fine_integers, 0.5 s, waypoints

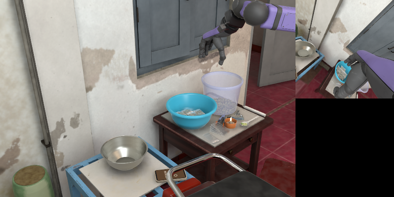R 434 325 442, 1 0 -100, 100 1 1, 78, tips 15 1 122, 21 94 122, 4 94 123, -12 94 120, -28 94 102. Base. Camera -359 1243 900, 70 -54 -46, -63 -78 -4
43356,32534,44202,22007,22336,88,7821,1490,97,12211,2125,9444,12169,399,9392,12297,-1248,9401,11971,-2842,9432,10211,0,0,0

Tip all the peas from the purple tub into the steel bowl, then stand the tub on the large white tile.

48920,18320,43508,20323,23281,1138,6267,1505,803,12223,2121,8544,12269,400,8576,12302,-1243,8521,11978,-2775,8666,10467,-1,0,0
